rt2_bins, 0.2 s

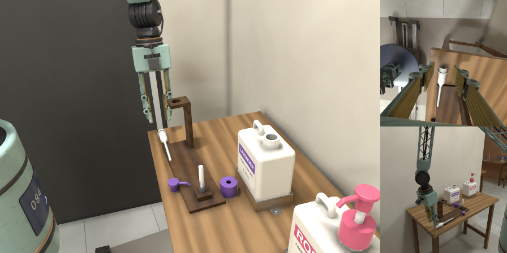R 481 350 81, -2 -17 -99, 100 0 -2, 51. Camera 408 -598 578, 16 84 -51, 97 -23 -7

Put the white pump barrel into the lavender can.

0 128 126 119 128 128 128 181
